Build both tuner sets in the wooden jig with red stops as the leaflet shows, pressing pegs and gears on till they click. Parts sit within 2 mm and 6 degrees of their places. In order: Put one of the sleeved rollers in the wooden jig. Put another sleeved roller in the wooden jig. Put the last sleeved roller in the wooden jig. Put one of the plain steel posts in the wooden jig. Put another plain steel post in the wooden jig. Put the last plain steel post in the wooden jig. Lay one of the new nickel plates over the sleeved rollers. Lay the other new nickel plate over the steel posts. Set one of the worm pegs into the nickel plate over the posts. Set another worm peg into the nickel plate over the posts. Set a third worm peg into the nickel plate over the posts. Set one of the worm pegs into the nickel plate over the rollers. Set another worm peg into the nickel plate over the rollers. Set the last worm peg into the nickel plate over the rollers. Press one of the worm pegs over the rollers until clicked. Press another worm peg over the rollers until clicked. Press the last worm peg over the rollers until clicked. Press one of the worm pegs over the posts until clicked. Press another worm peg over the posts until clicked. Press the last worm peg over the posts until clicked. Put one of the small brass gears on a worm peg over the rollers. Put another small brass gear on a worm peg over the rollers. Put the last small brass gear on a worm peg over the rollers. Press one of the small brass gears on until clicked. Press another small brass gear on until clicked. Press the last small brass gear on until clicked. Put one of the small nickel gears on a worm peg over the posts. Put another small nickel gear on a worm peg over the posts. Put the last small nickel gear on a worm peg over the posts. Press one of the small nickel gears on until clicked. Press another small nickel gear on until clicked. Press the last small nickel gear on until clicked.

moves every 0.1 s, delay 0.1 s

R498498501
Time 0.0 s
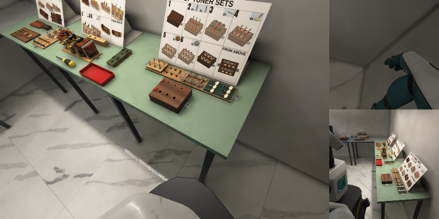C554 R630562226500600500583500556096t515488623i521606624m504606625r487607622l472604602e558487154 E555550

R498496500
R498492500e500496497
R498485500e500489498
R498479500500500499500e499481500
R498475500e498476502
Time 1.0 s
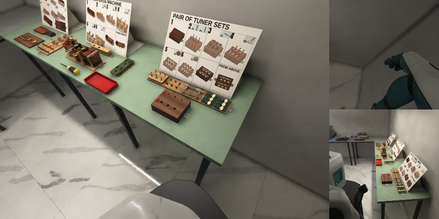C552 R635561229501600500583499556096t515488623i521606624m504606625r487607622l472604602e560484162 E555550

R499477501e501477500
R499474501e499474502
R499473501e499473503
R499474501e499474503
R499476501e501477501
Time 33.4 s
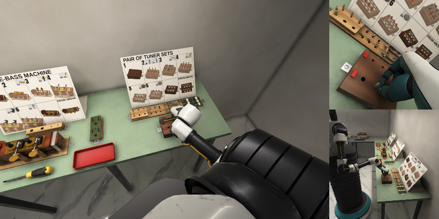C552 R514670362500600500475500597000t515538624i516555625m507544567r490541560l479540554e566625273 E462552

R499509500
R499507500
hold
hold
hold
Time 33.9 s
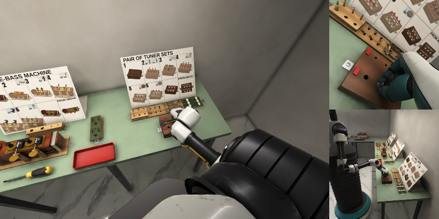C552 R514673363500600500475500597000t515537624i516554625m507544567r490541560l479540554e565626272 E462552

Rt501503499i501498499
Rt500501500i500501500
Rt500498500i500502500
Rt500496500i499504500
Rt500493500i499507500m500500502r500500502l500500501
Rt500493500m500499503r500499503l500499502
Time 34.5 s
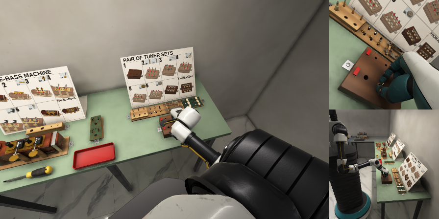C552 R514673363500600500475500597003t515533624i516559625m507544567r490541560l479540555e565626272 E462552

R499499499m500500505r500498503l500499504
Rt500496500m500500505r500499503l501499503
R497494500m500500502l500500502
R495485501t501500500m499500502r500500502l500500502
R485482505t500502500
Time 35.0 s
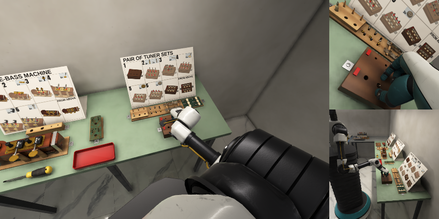C552 R513671363500600500475500597010t515528624i515563625m507543573r490540565l478539559e564626272 E462552

R471487510i500501500r500500501
R456494514t500502500
R446497517
R441498519
R440498519
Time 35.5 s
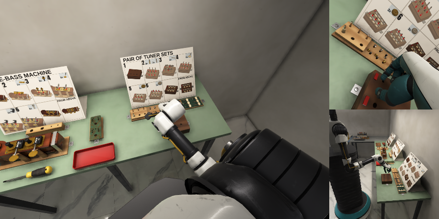C552 R493668370500600500475500597008t515530624i516563625m506544574r490540566l478539560e538632277 E462552

R441498519
R441498519
R442498519
R445499517
R455503514
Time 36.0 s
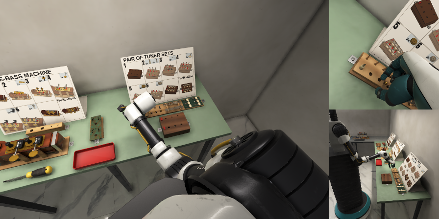C552 R465668380500600500475500597008t515530624i516563625m506544574r490540566l478539560e510628286 E462552

R468510509
R483516504
R493517501
R498513499
R500506499
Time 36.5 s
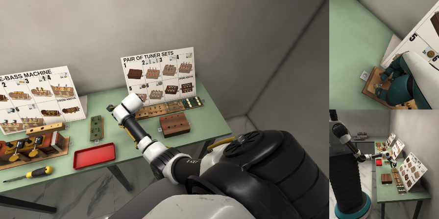C552 R456675383500600500475500597008t515530624i516563625m506544574r490540566l478539560e503624290 E462552

hold
hold
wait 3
R501497498
R501497497
hold
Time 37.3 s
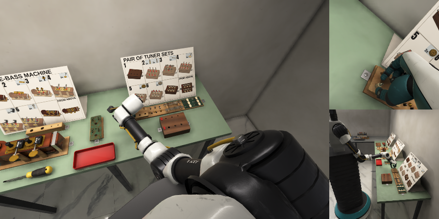C552 R457675382500600500475500597008t515530624i516563625m506544574r490540566l478539560e503624289 E462552

hold
hold
Rt500505500i500496500
hold
Rt500505500i500495500
Rt500504500i501495500
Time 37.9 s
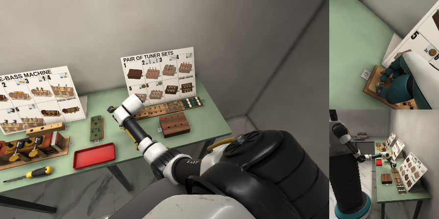C552 R457676382500600500475500597002t515535624i516559625m506544574r490540566l478539560e503624289 E462552

Rt500504500i501495500
Rt500504500i501495500
Rt500501500i500498500
R500499499t500505498i500495498m500500499r500501499l501500499
R500497499t500506498i500494498m501500497r500500497l501500497
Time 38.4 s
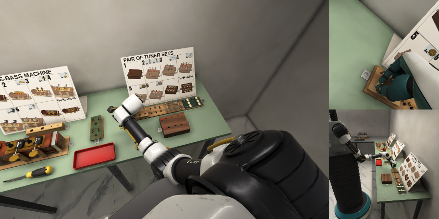C552 R457675382500600500475500597000t515537625i516555626m506544574r490540565l478539560e503624289 E462552

R500488499t500508498i501493498
R501478498t501507498m500500497r500500497l501500497
R506470496m500500497r500500497l500500498
R515470492m500500497l500500498
R529478486
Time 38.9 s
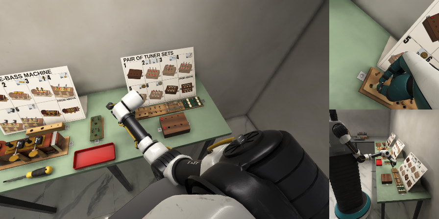C552 R459666381500600500475500597000t515539624i516555626m506544569r490540561l479539555e505625288 E462552

R542488480m500500498r500501499l500501498
R550495477
R552497477
R552499476r500501499
R552499476
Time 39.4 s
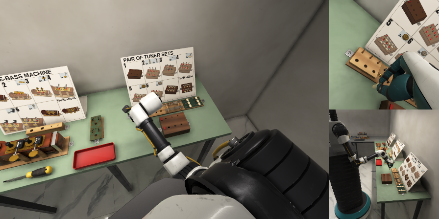C552 R482663371500600501475499597000t515539624i516555626m506544567r490541560l478540554e525632278 E462552

R551499476
R548498478
R540499482
R531501486
R518506491
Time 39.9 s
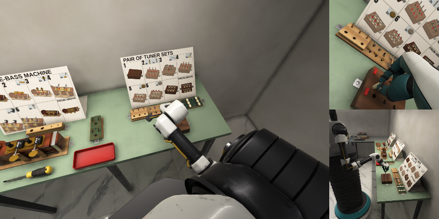C552 R503663361500600501475499597000t515539624i516555626m506544567r490541559l478540553e552631272 E462552

R508510496
R501508499
hold
hold
hold
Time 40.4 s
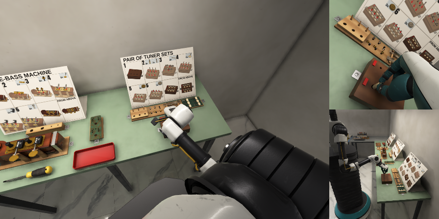C552 R506667360500600500475500597000t515539624i516555626m506544567r490541559l478540553e555630270 E462552

hold
hold
R498499501
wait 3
R498498499
R498499498
R498501499
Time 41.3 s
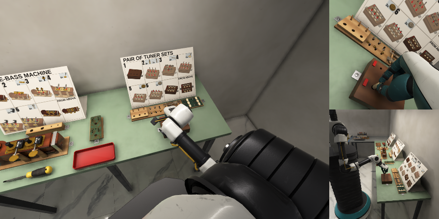C552 R505667360500600500475500597000t515539624i516555626m506544567r490541559l478540553e555630270 E462552

R500503500
R500504501
R499503500
R499502499
hold
